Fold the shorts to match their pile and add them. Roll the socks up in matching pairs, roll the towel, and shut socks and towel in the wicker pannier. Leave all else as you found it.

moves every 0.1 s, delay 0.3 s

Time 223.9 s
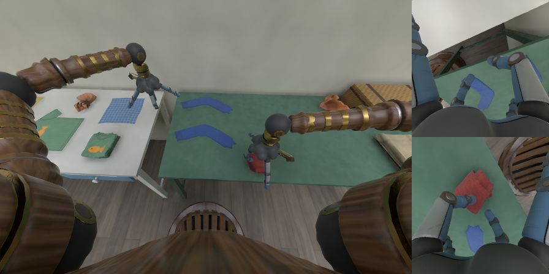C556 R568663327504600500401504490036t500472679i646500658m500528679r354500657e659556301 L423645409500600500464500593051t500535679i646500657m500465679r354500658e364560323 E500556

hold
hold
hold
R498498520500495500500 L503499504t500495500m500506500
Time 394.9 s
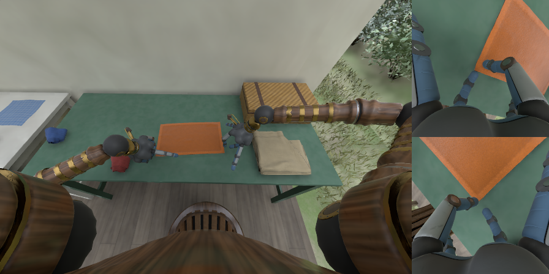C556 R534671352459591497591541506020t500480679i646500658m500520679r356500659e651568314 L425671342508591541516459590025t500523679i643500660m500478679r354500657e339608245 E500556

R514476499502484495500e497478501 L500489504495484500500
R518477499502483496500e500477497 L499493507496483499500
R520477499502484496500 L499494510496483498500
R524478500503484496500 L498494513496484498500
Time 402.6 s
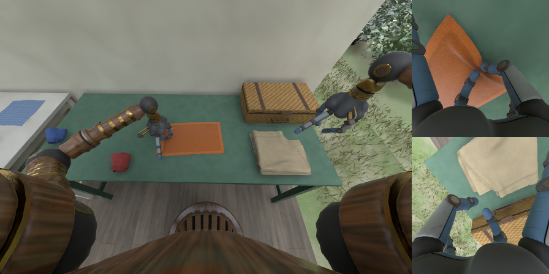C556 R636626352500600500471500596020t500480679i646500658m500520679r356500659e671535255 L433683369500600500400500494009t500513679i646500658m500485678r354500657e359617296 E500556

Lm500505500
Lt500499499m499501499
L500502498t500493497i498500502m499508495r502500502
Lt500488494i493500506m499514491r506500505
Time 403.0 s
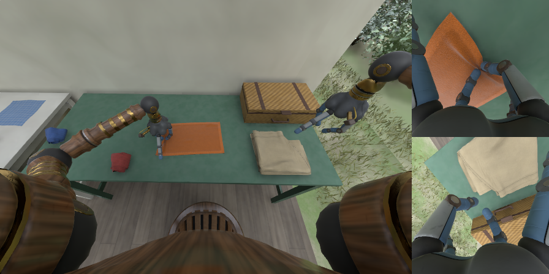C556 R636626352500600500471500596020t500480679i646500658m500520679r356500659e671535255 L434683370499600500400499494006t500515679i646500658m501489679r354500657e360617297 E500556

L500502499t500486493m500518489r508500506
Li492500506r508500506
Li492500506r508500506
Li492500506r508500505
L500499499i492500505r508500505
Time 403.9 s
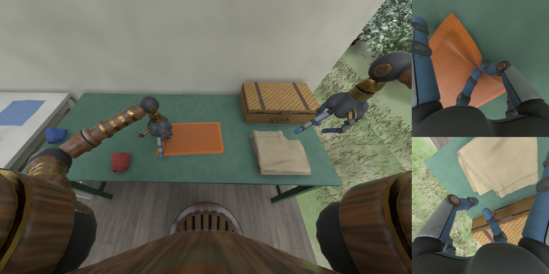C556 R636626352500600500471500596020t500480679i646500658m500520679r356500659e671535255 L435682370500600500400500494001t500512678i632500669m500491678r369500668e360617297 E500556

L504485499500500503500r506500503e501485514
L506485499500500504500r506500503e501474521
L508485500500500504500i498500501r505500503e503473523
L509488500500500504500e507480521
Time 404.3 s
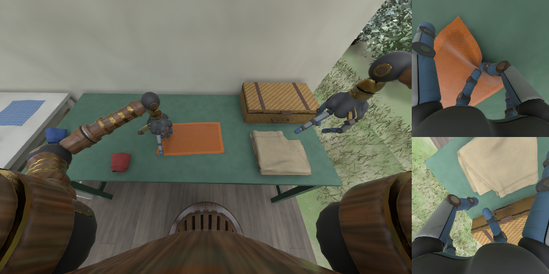C556 R636626351500600500471500596020t500480679i646500658m500520679r356500659e671535255 L435677369497600499400497494001t500512678i623500674m500491678r376500672e360614300 E500556

L510492499499500504500e510484521
L511496499499500505500i499500500e512485522
L511498500500500506500i499500500e514483524
L512499500500500506500i499500500e516480525
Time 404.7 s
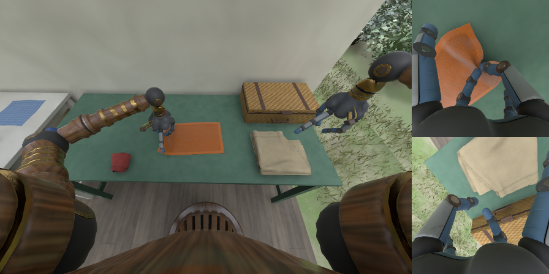C556 R636626351500600500471500596020t500480679i646500658m500520679r356500659e671535255 L439671370490600499401490494001t500512678i619500676m500491678r383500676e361604309 E500556

L514500500500500506500i497500501e518475527
L515501500500500506500e522479527
L516501499499500506500e524483526
L513501499499501505500e520487520
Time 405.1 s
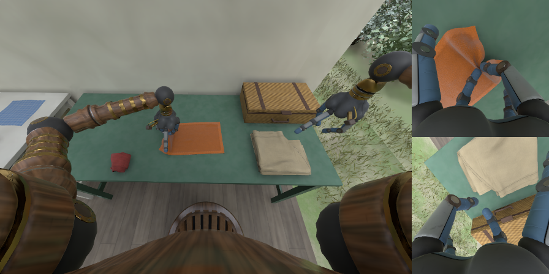C556 R636626351500600500471500596020t500480679i646500658m500520679r356500659e671535254 L444670370482598498402482494001t500512678i618500676m500491678r384500677e366596319 E500556

Le511494510
hold
L498499499
hold
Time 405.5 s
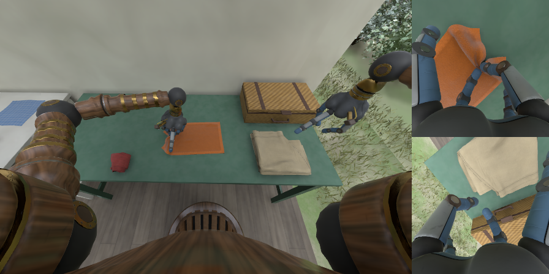C556 R636626351500600500471500596020t500480679i646500658m500520679r356500659e670535254 L450670370473596498404473494001t500512678i616500677m500491678r384500677e375588329 E500556

hold
hold
L500500500
hold
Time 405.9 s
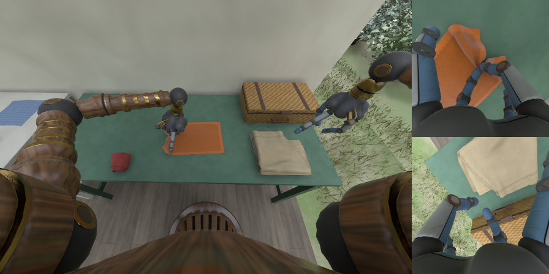C556 R636626351500600500470500596020t500480679i646500658m500520679r356500659e671535254 L450670370472596498404472495001t500512678i616500677m500491678r384500677e375588329 E500556

hold
hold
L492500498501499497500
L485500498501499493500
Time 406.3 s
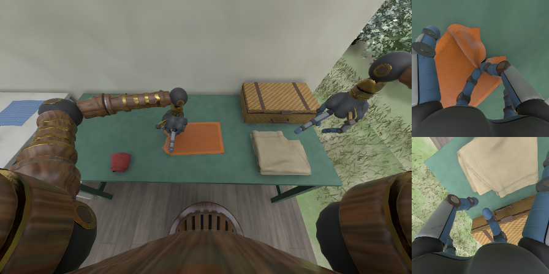C556 R636626351500600500471500596020t500480679i646500658m500520679r356500659e670535254 L450670370472596498404472495001t500512678i616500677m500491678r384500677e375588330 E500556

L482501498501500492500
L483502498501500492500
L485502498501500492500
L485503498501500493500
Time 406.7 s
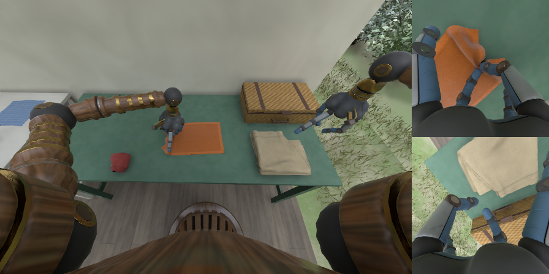C556 R636626351500600500471500596020t500480679i646500658m500520679r356500659e670535254 L446670370478598498403478493001t500512678i616500677m500491678r384500677e370589325 E500556

L486505498501500494500e485504482
L486507498500500495500e487504484
L487509499500500495500e489505485
L489511499500499495500e491509485
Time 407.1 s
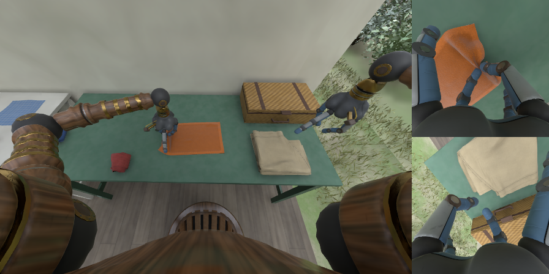C556 R636626351500600500471500596020t500480679i646500658m500520679r356500659e671535254 L441672370489599500401489493001t500512678i616500677m500491678r384500677e361591315 E500556

L490511499500500496500
L491512498501500497500
L493513499501500497500
L495513499
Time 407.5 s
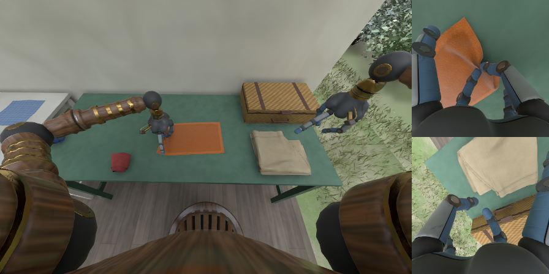C556 R636626351500600500471500596020t500480679i646500658m500520679r356500659e671535254 L437676369496600500400496493001t500512678i616500677m500491678r384500677e356594308 E500556

L497508499500500499500
hold
hold
L498500499
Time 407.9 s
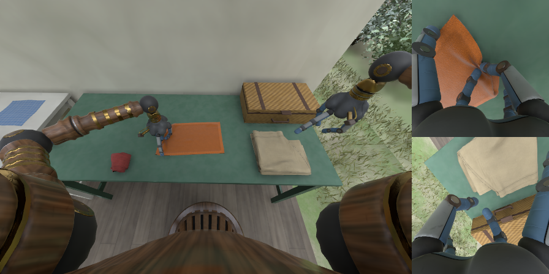C556 R636626351500600500471500596020t500480679i646500658m500520679r356500659e671535255 L434681369500600500400500493001t500512678i616500677m500491679r384500677e354598303 E500556

L497501499t500496496i508500496m500509493r492500496
L497501499t500508499i517500491m500492498r481500490
L496501499t500517500i523500487m500481500r477500486
L496500499t500518502i522500485m500478502r480500485
L497499499t500511502i514500489m500483503r488500490
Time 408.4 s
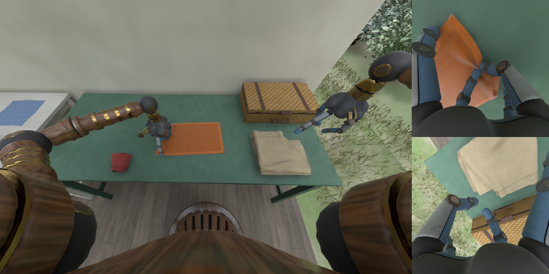C556 R636626351500600500471500596020t500480679i646500658m500520679r356500659e671535255 L434682369500600500400500493002t500512678i617500677m500491678r383500676e354598303 E500556

L497499499i508500493m500493502r490500492
L497500499r493500494
L497500499r496500496
L497500499
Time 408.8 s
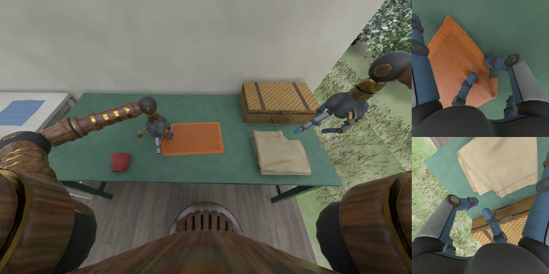C556 R636626351500600500471500596020t500480679i646500658m500520679r356500659e671535255 L432682369500600500400500493038t500530679i642500661m500472678r361500664e353598302 E500556

L496500499m499500500r499500499
L496500499
L496500499m499500499
L497500499
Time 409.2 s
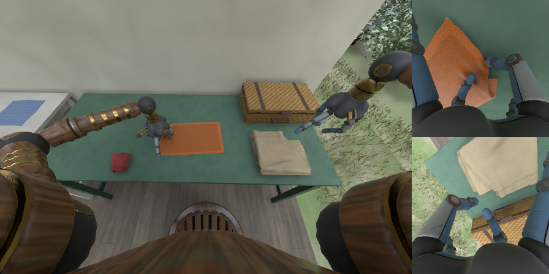C556 R636626351500600500471500596020t500480679i646500658m500520679r356500659e671535255 L431682369500600501400500493041t500530679i645500658m500470679r355500658e353598301 E500556

L497500499
L497500499
hold
L498499499
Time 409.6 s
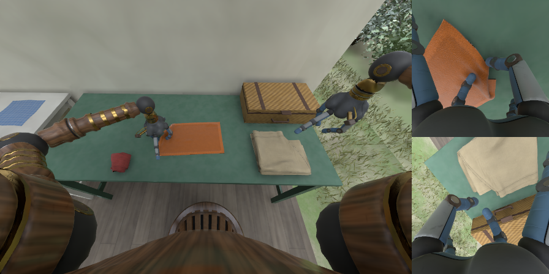C556 R636626351500600500471500596020t500480679i646500658m500520679r356500659e671535255 L430683369500600501400500493041t500530679i645500658m499470678r354500657e352598300 E500556

Lm501500501
hold
L500498499
L499490499
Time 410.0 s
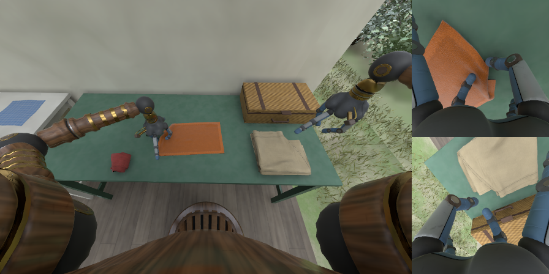C556 R636626351500600500471500596020t500480679i646500658m500520679r356500659e671535255 L429683369500600500400500493041t500530679i645500658m499470678r354500657e352598300 E500556

L498481499499500500500
L498477500
L498478502e498485505
L498479506e499486506
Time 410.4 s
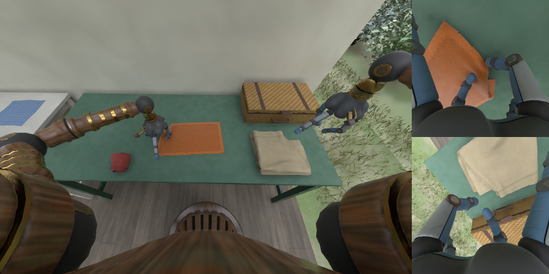C556 R636626351500600500471500596020t500480679i646500658m500520679r356500659e671535255 L429681369500600500400500493041t500530679i645500658m500470679r354500657e352597300 E500556

L498479510
L498481514
L498482517
L497483520
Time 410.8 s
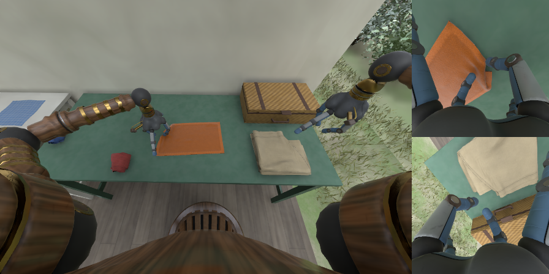C556 R636626351500600500471500596020t500480679i646500658m500520679r356500659e671535255 L428671370500600500400500493041t500530679i645500658m500470679r354500657e351591301 E500556

L497485520
L499490513
hold
hold
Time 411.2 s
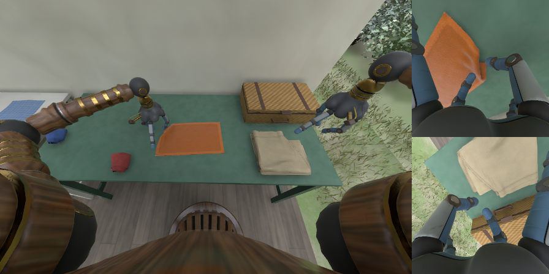C556 R636626351500600500471500596020t500480679i646500658m500520679r356500659e671535255 L428663378500600499400500493041t500530679i645500658m500470679r354500657e352587306 E500556

hold
L499500499
hold
L499500499 B500500499
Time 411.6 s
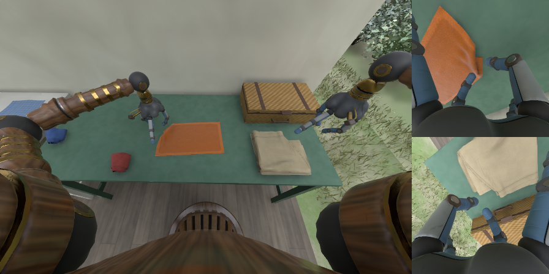C556 R636626351500600500471500596020t500480679i646500658m500520679r356500659e671535254 L427661381500600499400500493041t500530679i645500658m500470679r354500657e353586308 E500556

L498500498 B500501498
L497499497500499500500 B499502496
L496499497 B499504495
L496499497500499500500 B498504493
L495500497500498500500 B498505492
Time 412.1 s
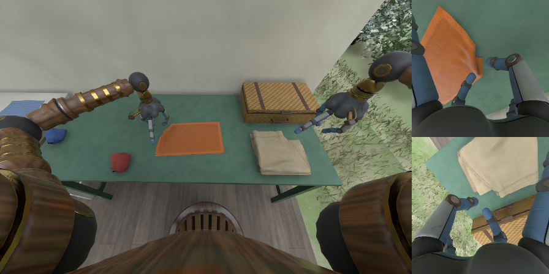C556 R636626351500600500471500596020t500480679i646500658m500520679r356500659e671535254 L427661381500600500400500493041t500530679i645500658m500470679r354500657e353586307 E500556

L494500496500498500500 B498506490
L494499495500498500500 B498507489
L493500495500498499500 B497507488
L493500495500497499500e496498495 B497508486
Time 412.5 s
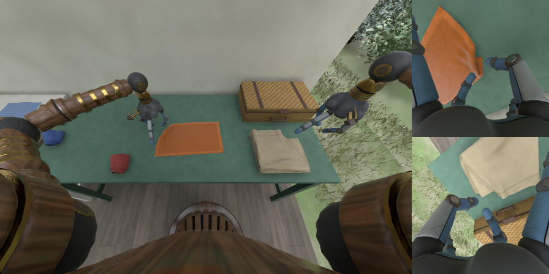C556 R636626351500600500471500596020t500480679i646500658m500520679r356500659e671535254 L426661380500600499400500492041t500530679i645500658m500470679r354500657e353586307 E500556

L492499494500497500500 B497509485
L492499494500497500500 B497510484
L491500493500496500500 B497510483
L491500493500496500500 B496511481
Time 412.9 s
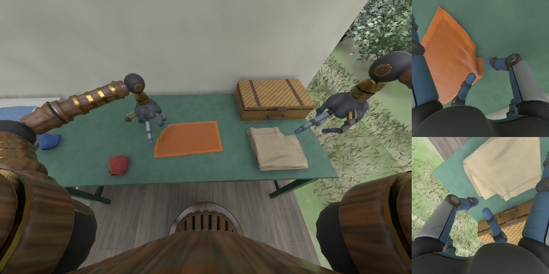C556 R636626351500600500470500596020t500480679i646500658m500520679r356500659e671535254 L423661378501600499401501487041t500530679i645500658m500470679r354500657e350586303 E500556

L491499493500496500500 B496511480
L491499492500496500500 B496512480
L490499491500496500500 B496512479
L489500491500496500500 B495513478
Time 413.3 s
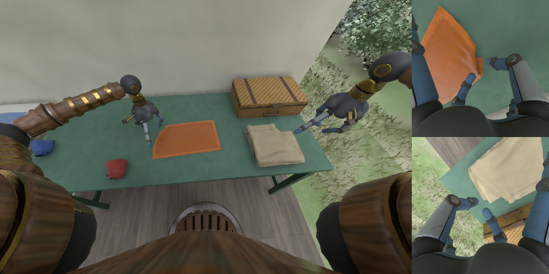C556 R636626351500600500471500596020t500480679i646500658m500520679r356500659e671535254 L420661376500600499402500482041t500530679i645500658m500470679r354500657e348586300 E500556

L489500491500496500500 B495514477
L490499490500496500500 B496514477
L489499490500495500500 B496514477
L489500490500495500500 B495514476
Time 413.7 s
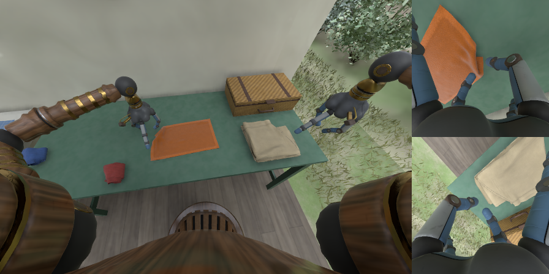C556 R636626351500600500471500596020t500480679i646500658m500520679r356500659e671535254 L416661373500600500403500476041t500530679i645500658m500470679r354500657e346586295 E500556

L490500489500495500500 B495514475
L491499489500495500500 B495514475
L490499489500495500500 B495515476
L490500489500496500500 B495515476
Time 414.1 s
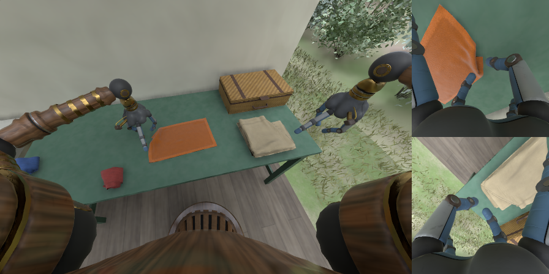C556 R636626351500600500471500596020t500480679i646500658m500520679r356500659e671535254 L412661369500600500405500469041t500530679i645500658m500470679r354500657e343587289 E500556

L490500489500496500500e495497490 B495515476
L491500489500495500500 B495514475
L491499488500495500500 B495514476
L492499488500496500500 B495514476
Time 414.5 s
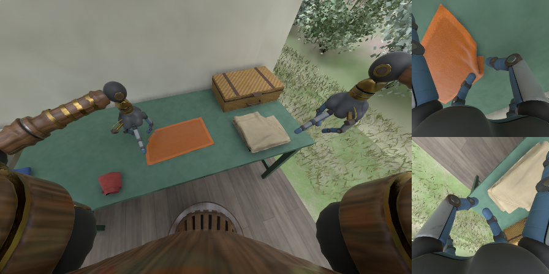C556 R636626352500600500471500596020t500480679i646500658m500520679r356500659e671535255 L407661364500600500407500462041t500530679i645500658m500470679r354500657e340588284 E500556

L492500488500495500500 B495514477
L492500489500495500500 B496513477
L493500489499496500500 B496513478
L493500490499496500500 B496513479
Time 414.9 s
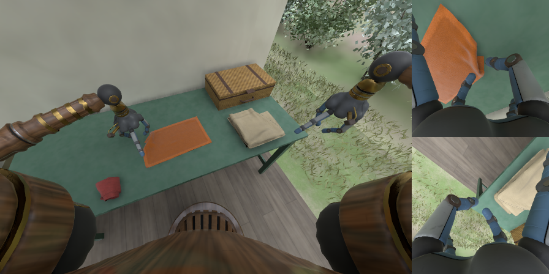C556 R636626352500600500471500596020t500480679i646500658m500520679r356500659e671535255 L404661360500600500410500456041t500530679i645500658m500470679r354500657e338587278 E500556

L494500490500496500500 B496512480
L494499489500496500500 B496511481
L495499490500497500500 B496511481
L495499491500497500500 B496511482
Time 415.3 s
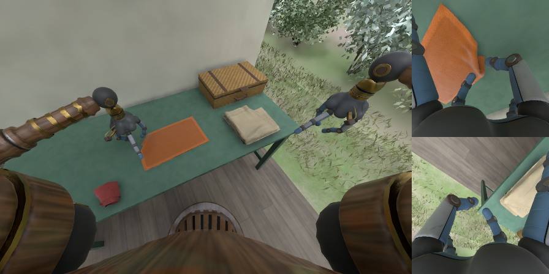C556 R636626352500600500471500596020t500480679i646500658m500520679r356500659e671535255 L401661355500600500414500450041t500530679i645500658m500470679r354500657e337588273 E500556

L495499491500497500500 B497510484
L495500492500497500500 B497509485
L496500493500497500500 B497508486
L497499493500498500500 B497507487
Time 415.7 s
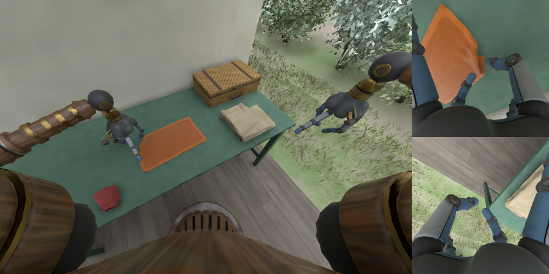C556 R636626352500600500471500596020t500480679i646500658m500520679r356500659e670535254 L399661352500600500416500446041t500530679i645500658m500470679r354500657e335588269 E500556

L497499493500498500500 B498506489
L498500494500498500500 B498506490
L498500495500498500500 B498505492
L498499496 B499504493
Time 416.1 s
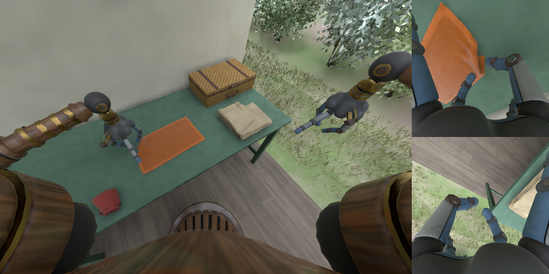C556 R636626352500600500471500596020t500480679i646500658m500520679r356500659e671535255 L397661348500600500419500442041t500530679i645500658m500470679r354500657e335589264 E500556

L498499496500499500500 B499503495
B499502496
hold
hold
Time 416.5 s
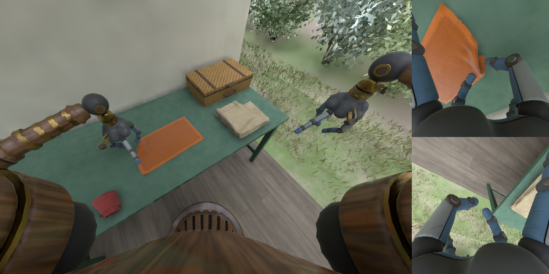C556 R636626352500600500471500596020t500480679i646500658m500520679r356500659e671535255 L396661346500600500420500440041t500530679i645500658m500470679r354500657e335589262 E500556

hold
R496499499t500499500m500501500 L500499499500501500500t500498500m500501500
R477500501t500493500m500506500 L500498500500504499500t500497498m500504498r501500501
R456500504500499500500t500492500m500508500e496497526 L501497502501508499500t500494497i496500504m500509496r505500504
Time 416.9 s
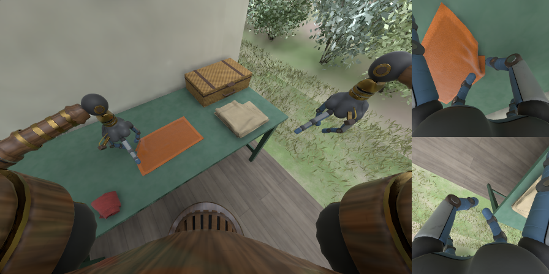C556 R636626352500600500471500596020t500480679i646500658m500520679r356500659e671535255 L396661346500600500421500439041t500530679i645500658m500470679r354500657e335589261 E500556

R446501505500498500500e494495533 L501498503501509498500t500499500i501500500m500501500r501500500
R445501504e493496534 L501498502500509498500r499500499
R445502503500499500500e493499535 L501498501500510498500
R446503502e491500538 L502497501501510499500
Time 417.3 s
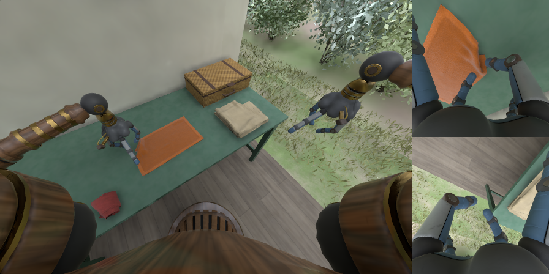C556 R626626353500600500470500595030t500475679i646500658m500524678r356500659e670534260 L396660347501600500417501444034t500527678i645500658m500474678r355500658e334588262 E500556

R447503501500498501500e489500539 L501497501501509499500
R447503500e487500540 L501498501501509498500
R447504499500498501500e485502541 L501499500501510498500
R448504498e483503542 L501499500501510498500
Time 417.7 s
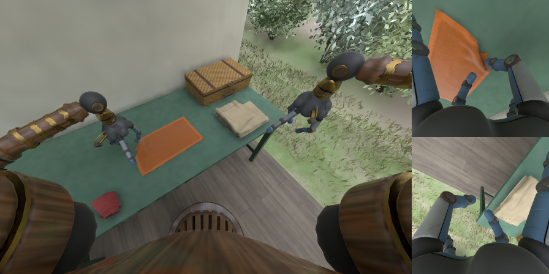C556 R603627354501600500469500595036t500472679i646500658m500528679r356500659e666532275 L397660347503600500410503457036t500528679i645500659m500472679r354500657e335587262 E500556

R448504498e481503542 L501498500500509498500
R448504497500498501500e478503543 L501498500500509499500
R449505496e476504542 L501499500501510499500
R450505495e472504542 L501499500501510498500
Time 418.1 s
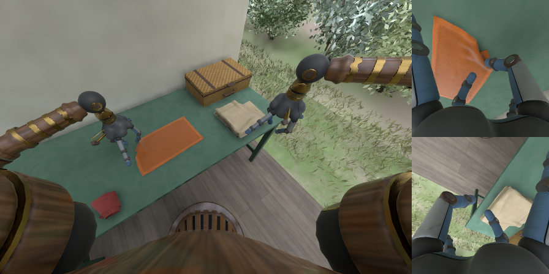C556 R580629353501600500466500594036t500472679i646500658m500528679r356500659e660532292 L398659348506600501404506471036t500528679i645500659m500472679r354500657e334587261 E500556

R450506493501499501500e470505541 L501499499501509498500
R450506492501498501500e468506540 L501498500501509498500
R451506491500498501500e465507539 L501499500500510499500
R451506490e463508538 L501499499500510499500
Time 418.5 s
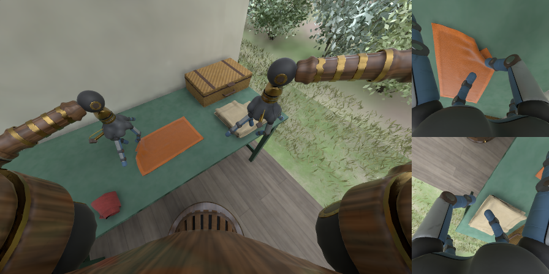C556 R557631352501600500465501594036t500472679i646500658m500528679r356500659e648533311 L398659348509600500401508486036t500528679i645500659m500472679r354500657e334586261 E500556

R452505489500499501500e460509536 L501499499500510498500
R453506488500498501500e460508533 L501499499500510497500
R453507487501498501500e458508531 L501500499500511497500
R453507485e456509529 L501500498499511497500
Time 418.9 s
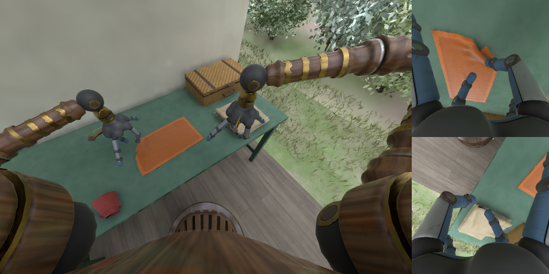C556 R538634349501600500463500593036t500472679i646500658m500528679r356500659e633534328 L399659349510599499401510499036t500528679i645500659m500472679r354500657e334586262 E500556

R453507484502498501500e455509527 L500500498498512497500
R453508484e453511525 L500500498498512496500
R453509483501498502500e453512522 L500501498499512496500
R453510482501498502500e451512519 L500502497499512496500
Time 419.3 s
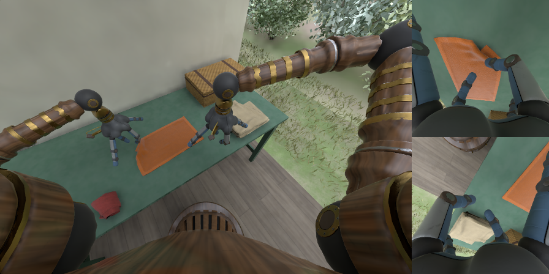C556 R514638342501600501461500592036t500472679i646500658m500528679r356500659e614537341 L399659348515599496403515517036t500528679i645500659m500472679r354500657e335586261 E500556

R453510481e449512517 L500502497498512497500
R453511481502499501500e446511514 L500503497498512497500
R453511480e446513511 L500504497498512497500
R453512480502498502500e448515508 L500504496498512496500
